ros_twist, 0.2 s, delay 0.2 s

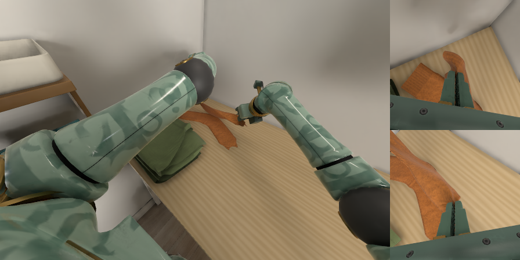R 675 133 901, 42 41 -81, 71 -70 2, 3. L 727 422 903, 32 33 -89, 71 -71 -1, 4. Base. Head 34 43. Camera 192 47 1250, 60 41 -68, 57 -83 0

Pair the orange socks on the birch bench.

right_twist: {linear: {x: -0.058, y: 0.013, z: -0.055}, angular: {x: 0.00, y: 0.00, z: 0.00}}
right_gripper: {position: 0.000}
left_twist: {linear: {x: -0.058, y: 0.017, z: -0.062}, angular: {x: -0.04, y: 0.05, z: -0.02}}
left_gripper: {position: 0.001}
cmd_vel: {linear: {x: 0.000, y: 0.000}, angular: {z: 0.00}}
head: {pan: 0.00, tilt: 0.00}
